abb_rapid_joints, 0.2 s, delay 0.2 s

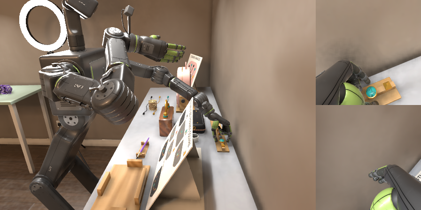R joints 86 38 -51 142 -135 88 -8, 412 -21 509, 45 89 -1, 82 -43 -38, 96, tips 15 -12 123, 21 106 124, 4 106 125, -13 107 122, -28 104 102. L joints 68 25 -92 64 58 -31 61, 644 83 34, 0 -39 -92, -100 0 0, 23, tips 15 -20 125, 15 -74 126, 6 -43 74, -10 -40 66, -21 -39 60. Torso joints 457. Base. Camera 476 -870 577, -14 93 -35, 99 13 -5
T_ROB_R: MoveAbsJ [85.8,37.6,-50.6,142.2,-135.3,88.5,-7.9], vmax, fine, tool0;
T_ROB_R: g_MoveTo 96.0;
T_ROB_R: Set_thumb [14.9,-12.0,123.1];
T_ROB_R: Set_index [21.1,105.6,124.2];
T_ROB_R: Set_middle [3.9,106.3,125.3];
T_ROB_R: Set_ring [-12.5,106.7,121.6];
T_ROB_R: Set_little [-28.2,104.4,102.2];
T_ROB_L: MoveAbsJ [68.3,25.4,-91.8,63.6,58.5,-31.0,60.9], vmax, fine, tool0;
T_ROB_L: g_MoveTo 23.4;
T_ROB_L: Set_thumb [14.6,-20.1,124.7];
T_ROB_L: Set_index [15.0,-74.0,125.7];
T_ROB_L: Set_middle [6.4,-43.2,73.9];
T_ROB_L: Set_ring [-9.6,-40.4,65.9];
T_ROB_L: Set_little [-21.1,-38.9,59.8];
Set_torso [457.5];
Set_base [0.0,0.0,0.0];

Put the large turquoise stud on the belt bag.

T_ROB_L: MoveAbsJ [68.3,25.4,-91.7,63.7,58.3,-31.0,61.1], vmax, fine, tool0;
T_ROB_L: g_MoveTo 13.3;
T_ROB_L: Set_thumb [14.6,-28.1,124.7];
T_ROB_L: Set_index [15.0,-68.0,125.7];
T_ROB_L: Set_middle [6.3,-43.2,73.6];
T_ROB_L: Set_ring [-9.7,-40.5,65.6];
T_ROB_L: Set_little [-20.9,-38.9,59.9];
Set_base [0.0,0.1,0.0];
